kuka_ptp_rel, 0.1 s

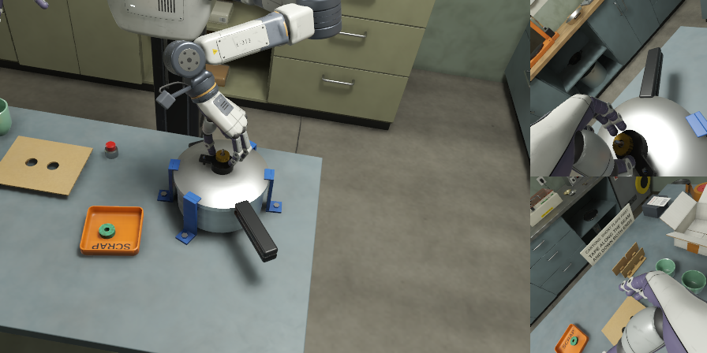R joints 108 57 -66 131 -105 99 -26, 483 -176 1155, 57 59 -58, 49 -80 -33, 96, tips 15 -12 123, 21 106 124, 4 106 125, -13 107 122, -28 104 102. L joints 110 40 -108 97 75 -105 125, 579 279 958, 1 -1 -100, -28 -96 1, 35, tips 15 -22 124, 24 -72 125, 6 -72 125, -10 -40 66, -21 -39 59. Torso joints 599. Camera 1412 413 1777, -69 -3 -72, -14 99 9

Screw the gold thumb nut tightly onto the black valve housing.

R: PTP_REL {A1 0.02, A2 -0.20, A3 -0.06, A4 -0.07, A5 -0.06, A6 0.07, A7 0.08}
L: PTP_REL {A1 -0.59, A2 -0.81, A3 0.35, A4 -1.94, A5 1.41, A6 -1.63, A7 3.12}
L: GRIP(26.1)
